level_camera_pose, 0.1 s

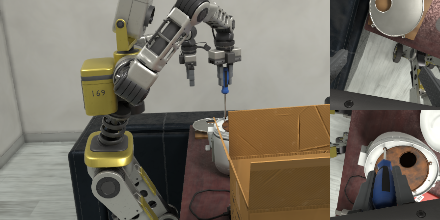R 186 494 1673, -2 100 -2, 90 3 43, 24. L 73 577 2020, 0 100 0, 6 0 -100, 110. Base. Camera 817, -2 33 94, 100 7 0
R547623668498600498590503543024 L518644755500600500506500400110 B500500500

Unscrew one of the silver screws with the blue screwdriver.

R547624668498600498593503537000
